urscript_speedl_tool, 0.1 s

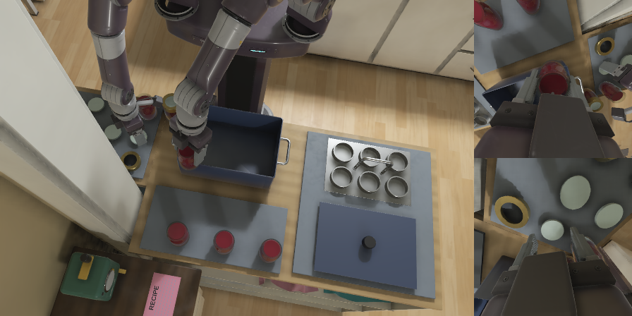R -262 1028 518, 0 100 0, -49 0 87, 68. L -85 894 392, -10 98 -14, -77 1 64, 57. Base. Camera 1080, 4 92 39, 100 -4 0

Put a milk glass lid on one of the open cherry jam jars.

speedl(in_tool([-0.004, -0.004, 0.081, 0.00, 0.00, 0.00]), a=5) # right
rq_move(71) # right
speedl(in_tool([0.000, 0.000, 0.000, 0.00, 0.00, 0.00]), a=5) # left
rq_move(127) # left
set_base([0.000, 0.000, 0.00])
